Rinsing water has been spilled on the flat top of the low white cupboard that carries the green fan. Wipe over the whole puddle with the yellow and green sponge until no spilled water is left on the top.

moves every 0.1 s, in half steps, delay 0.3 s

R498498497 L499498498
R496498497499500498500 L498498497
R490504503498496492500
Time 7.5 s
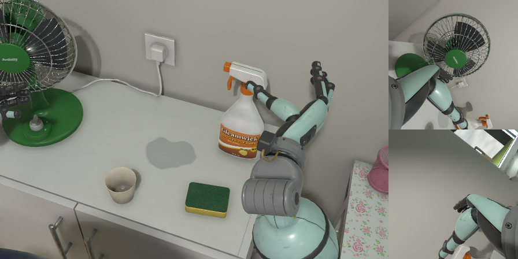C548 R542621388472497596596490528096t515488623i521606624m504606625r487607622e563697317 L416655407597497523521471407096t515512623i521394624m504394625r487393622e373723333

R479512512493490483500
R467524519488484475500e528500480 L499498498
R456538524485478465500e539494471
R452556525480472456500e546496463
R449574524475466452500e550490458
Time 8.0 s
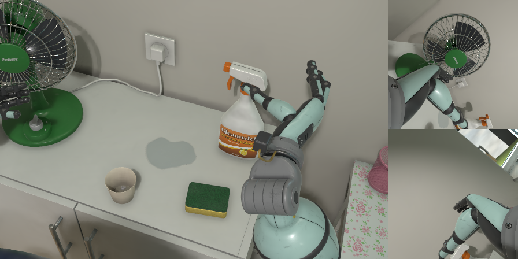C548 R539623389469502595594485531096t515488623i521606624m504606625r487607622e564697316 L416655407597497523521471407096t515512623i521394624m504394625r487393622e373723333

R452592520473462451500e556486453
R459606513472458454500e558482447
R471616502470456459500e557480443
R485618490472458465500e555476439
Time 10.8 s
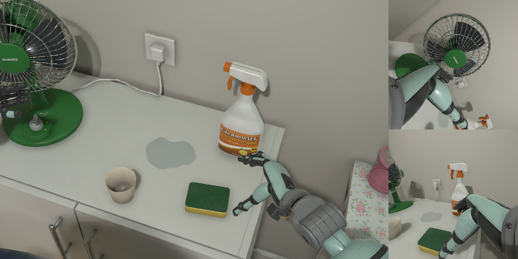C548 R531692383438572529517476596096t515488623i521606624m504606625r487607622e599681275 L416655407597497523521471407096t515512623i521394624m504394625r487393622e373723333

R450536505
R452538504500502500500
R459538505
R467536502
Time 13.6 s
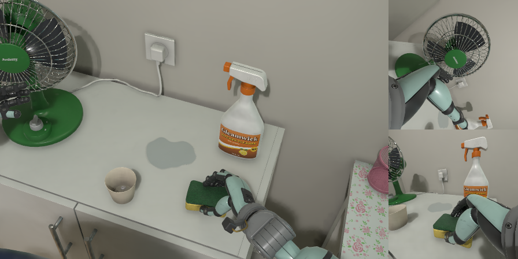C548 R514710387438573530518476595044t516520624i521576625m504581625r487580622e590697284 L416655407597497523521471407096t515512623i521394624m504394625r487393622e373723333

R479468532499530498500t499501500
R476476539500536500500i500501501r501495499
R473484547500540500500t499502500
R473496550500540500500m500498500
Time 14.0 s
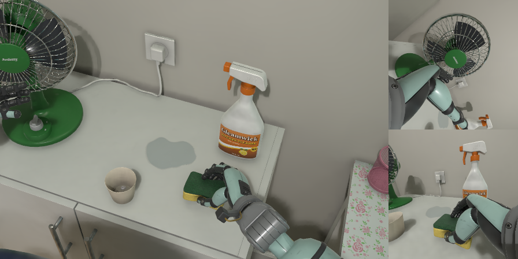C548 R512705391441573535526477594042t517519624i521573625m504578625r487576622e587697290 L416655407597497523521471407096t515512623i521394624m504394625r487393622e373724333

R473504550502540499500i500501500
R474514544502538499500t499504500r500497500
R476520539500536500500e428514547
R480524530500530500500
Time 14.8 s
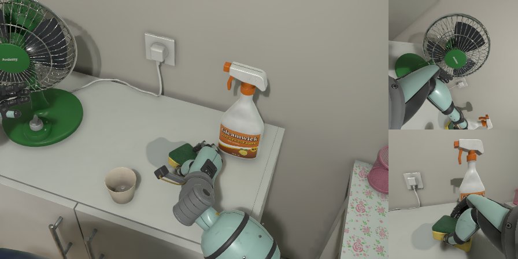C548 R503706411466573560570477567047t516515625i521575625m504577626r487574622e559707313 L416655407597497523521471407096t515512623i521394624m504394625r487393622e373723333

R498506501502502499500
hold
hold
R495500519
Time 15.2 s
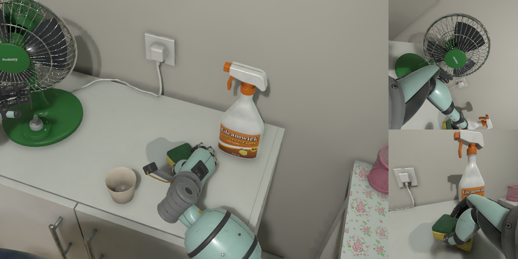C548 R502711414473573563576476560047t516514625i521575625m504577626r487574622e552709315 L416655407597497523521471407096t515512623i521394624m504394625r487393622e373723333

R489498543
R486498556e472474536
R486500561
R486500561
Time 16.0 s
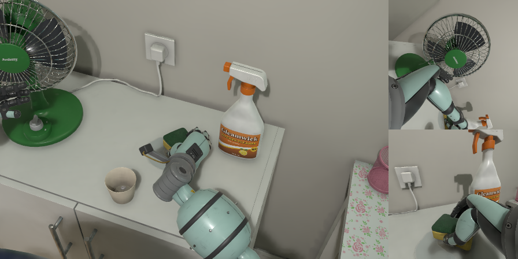C548 R498711430473573563576476560047t516514624i521575625m504577626r487573622e543703324 L416655407597497523521471407096t515512623i521394624m504394625r487393622e373723333

R448500476500488500500e486500503
R452500458501486502500r500499500e500508496
R463500450501488502500e508514489
R486500442
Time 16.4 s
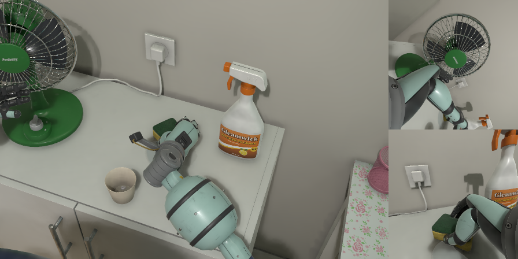C548 R491711435471573562574476563047t516514624i521575625m504577626r487574622e538701326 L416655407597497523521471407096t515512623i521394624m504394625r487393622e373723333

R508500436r500498499
R518502433
R520500434r500498499
R521500435r500499500e537514472
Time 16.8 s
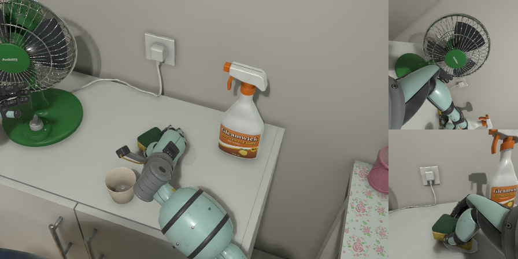C548 R484710423466572560569476568047t516514624i521576625m504578626r487575622e542706322 L416655407597497523521471407096t515512623i521394624m504394625r487393622e373723333

R520500438499498498500
R519500444r500499500
R514500451
R508500470m500498499
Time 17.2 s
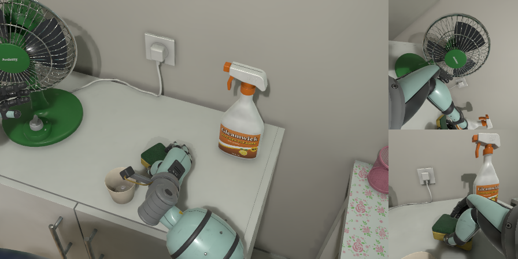C548 R487711412466572560569476568047t516514624i521576625m504578626r487576622e547710317 L416655407597497523521471407096t515512623i521394624m504394625r487393622e373723333

Rr500499500
hold
hold
R509484491498496501500
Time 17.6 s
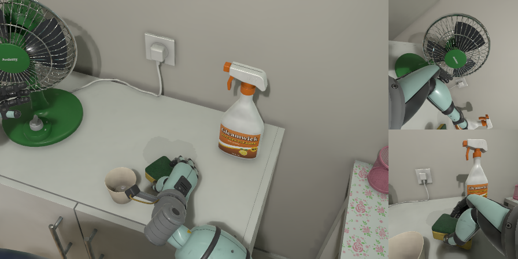C548 R490711402466573559568476569047t516514624i521576625m504578626r487577622e553712312 L416655407597497523521471407096t515512623i521394624m504394625r487393622e373723333

R519470485500492500500
R529464482500482500500
R532466480500474500500e567474476
R543472474500470500500e581468464
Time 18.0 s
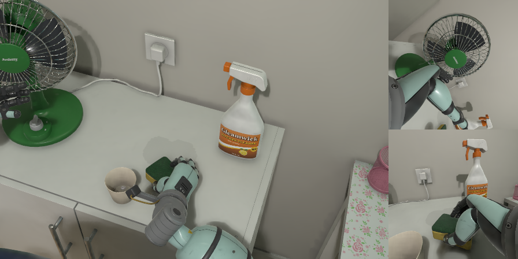C548 R491710402465573558567477570047t516514624i521576625m503578625r487577622e553712312 L416655407597497523521471407096t515512623i521394624m504394625r487393622e373723333

R547480469500466500500e583468451
R548490467500466500500e581470441
R549500468501466502500e573468438
R543512471500468500500e564470442
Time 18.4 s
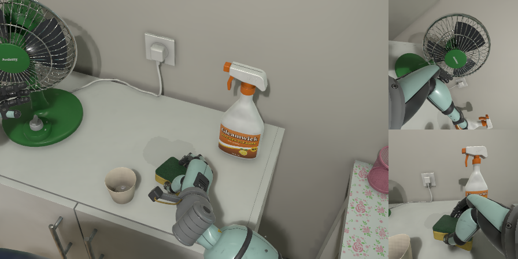C548 R498703397456573552555477580047t516514624i521576625m503578625r487577622e566707307 L416655407597497523521471407096t515512623i521394624m504394625r487393622e373723333

R537520477500472500500e549472452
R529524482500476500500
R523524485500480500500
R518522488500486500500
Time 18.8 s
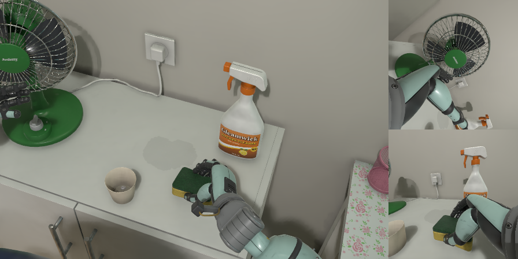C548 R508704390443573538531477592047t516514624i521575625m503578625r487577622e585699291 L416655407597497523521471407096t515512623i521394624m504394625r487393622e373723333

R513520490500492500500
R505512493500496500500
hold
R501502497500500500500
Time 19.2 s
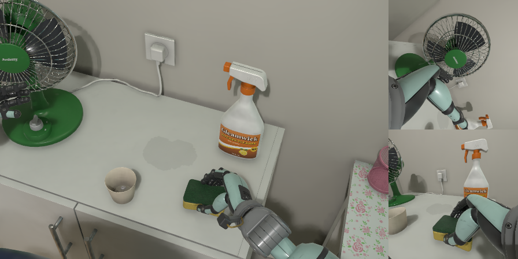C548 R513709387439573530520477595047t516514624i521575625m503578625r487577622e589696286 L416655407597497523521471407096t515512623i521394624m504394625r487393622e373723333

hold
hold
R498498497t499504500m501498500r500499499
Rt499498501i500506501m500504501r500505500
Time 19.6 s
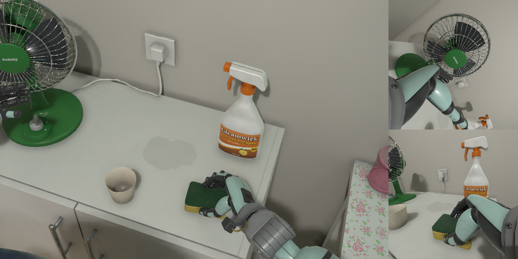C548 R514710387438573530518476596047t516514624i521576625m503578625r487577622e590696284 L416655407597497523521471407096t515512623i521394624m504394625r487393622e373723333

R499496498t499486502i500514502m500516501r500516500
Rt499480500i500524500m500521500r501518500
R498498497t499481498i500518499m500520499r501517499
R497498495t500489498i500512498m500511499r500512499
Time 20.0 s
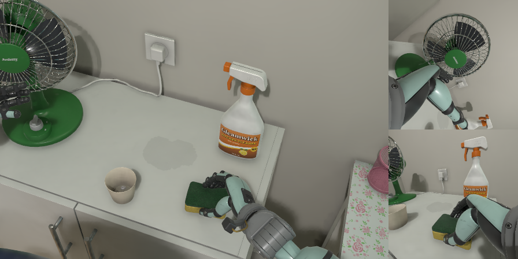C548 R514710387438573530518476595049t516513625i521577626m504579626r487579622e590696284 L416655407597497523521471407096t515512623i521394624m504394625r487393622e373723333

R496496493t500496499i500505499
R498494492
R502484492
R507468492
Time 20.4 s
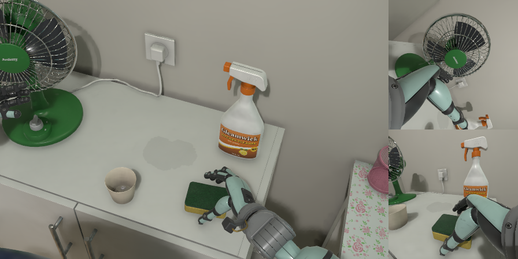C548 R514710387438573530518476596093t515492624i521599626m504602626r488600622e590696284 L416655407597497523521471407096t515512623i521394624m504394625r487393622e373723333

R512452489
R519440485500504500500
R526426476500510500500
R531418469500516500500e519460494
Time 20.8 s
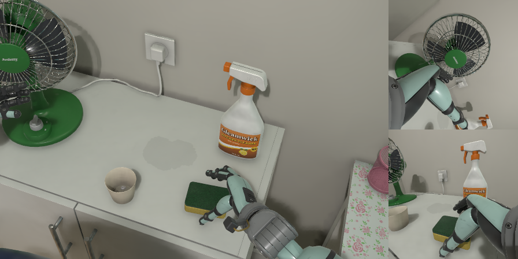C548 R515707386438573530518476595096t515491624i521602625m504603626r487603621e591694284 L416655407597497523521471407096t515512623i521394624m504394625r487393622e373723333

R531420465500520500500
R530428463500518500500
R529438466500516500500
R525448470500514500500
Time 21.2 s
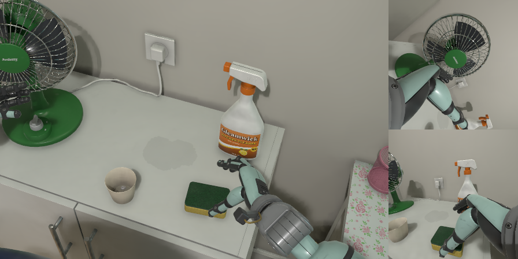C548 R521690381441573535527476593096t515491624i521602625m504603626r487603621e597684281 L416655407597497523521471407096t515512623i521394624m504394625r487393622e373723333

R514470481
R504488491
hold
hold
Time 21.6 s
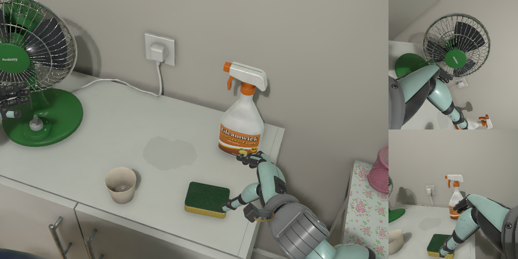C548 R527677375445572542537476590096t515491624i521602625m504603626r487603621e599679277 L416655407597497523521471407096t515512623i521394624m504394625r487393622e373723333

hold
hold
hold
hold
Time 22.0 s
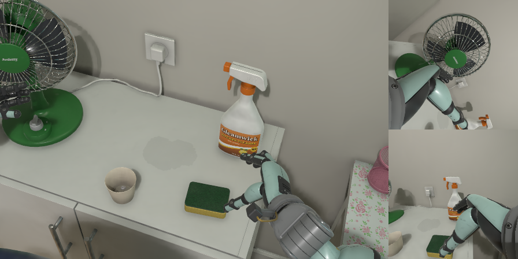C548 R527677374445573542537476590096t515491624i521602625m504603626r487603621e600679277 L416655407597497523521471407096t515512623i521394624m504394625r487393622e373723333

hold
hold
hold
hold
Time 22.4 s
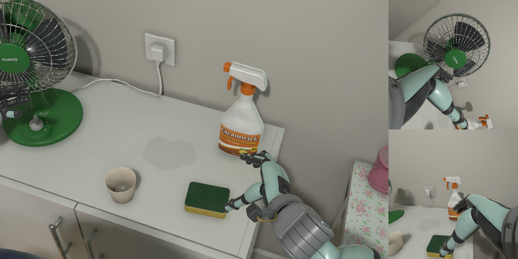C548 R527677374445573542537476590096t515491624i521602625m504603626r487603621e600679277 L416655407597497523521471407096t515512623i521394624m504394625r487393622e373723333

hold
hold
hold
hold
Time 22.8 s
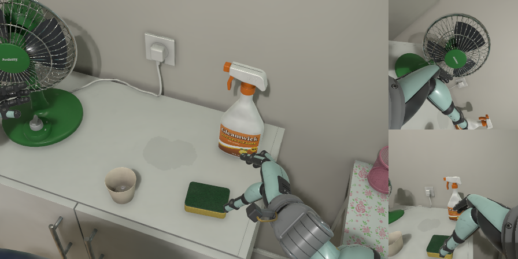C548 R527677374445573542537476590096t515491624i521602625m504603626r487603621e600679277 L416655407597497523521471407096t515512623i521394624m504394625r487393622e373723333

hold
hold
hold
hold
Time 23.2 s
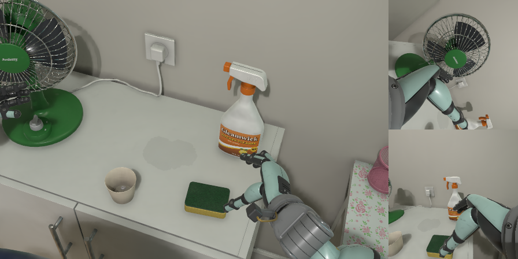C548 R527677374445573542537476590096t515491624i521602625m504603626r487603621e600679277 L416655407597497523521471407096t515512623i521394624m504394625r487393622e373723333

done
